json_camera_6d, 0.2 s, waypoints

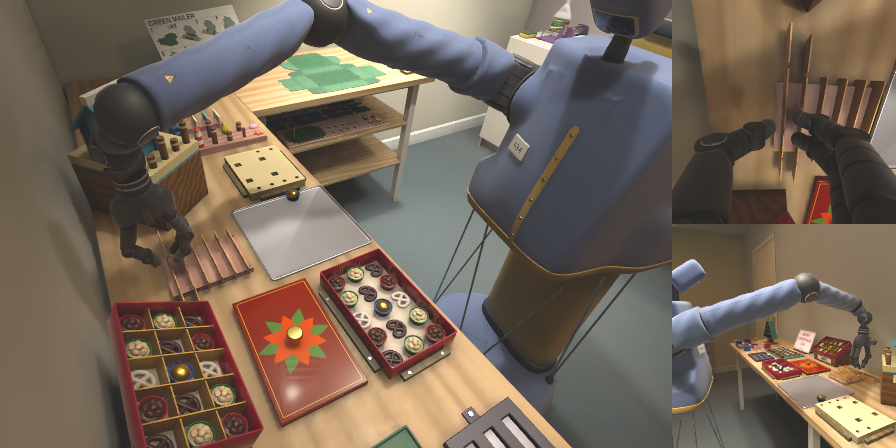R -362 65 830, 2 74 67, 86 -36 37, 20, tips 0 -22 177, 15 20 178, -15 21 178. Base. Camera 674, 5 -76 -65
{"arm": {"position": [-0.362, 0.065, 0.830], "rotation": [-0.514, -0.566, 0.644, 0.858, -0.355, 0.372], "gripper": 0.020, "thumb": [0.000, -0.022, 0.177], "index": [0.015, 0.020, 0.178], "middle": [-0.015, 0.021, 0.178]}, "base": [0.000, 0.000, 0.000]}

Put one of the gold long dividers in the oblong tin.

{"arm": {"position": [-0.362, 0.065, 0.830], "rotation": [-0.515, -0.566, 0.644, 0.857, -0.355, 0.373], "gripper": 0.018, "thumb": [0.000, -0.019, 0.177], "index": [0.015, 0.018, 0.178], "middle": [-0.015, 0.018, 0.178]}, "base": [0.000, 0.000, 0.000]}
